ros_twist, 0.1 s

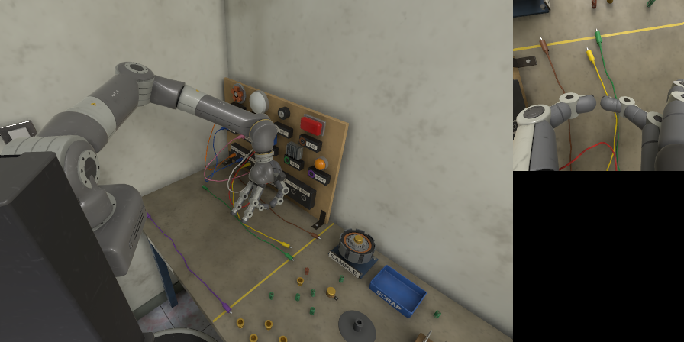R 357 -428 128, -30 -9 -95, -43 90 4, 5, tips 0 -16 158, 30 115 165, 0 13 160, -30 125 157. Base. Camera -367 -329 798, 82 -6 -58, -7 -100 0

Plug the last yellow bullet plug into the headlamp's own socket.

twist: {linear: {x: -0.062, y: -0.057, z: -0.067}, angular: {x: -0.03, y: 0.28, z: 0.63}}
gripper: {position: 0.006}
thumb: {thumb_x: 0.000, thumb_y: 0.000, thumb_z: 0.000}
index: {index_x: 0.000, index_y: 0.010, index_z: -0.004}
middle: {middle_x: 0.000, middle_y: 0.000, middle_z: 0.000}
ring: {ring_x: 0.000, ring_y: 0.000, ring_z: 0.000}
cmd_vel: {linear: {x: 0.000, y: 0.000}, angular: {z: 0.00}}
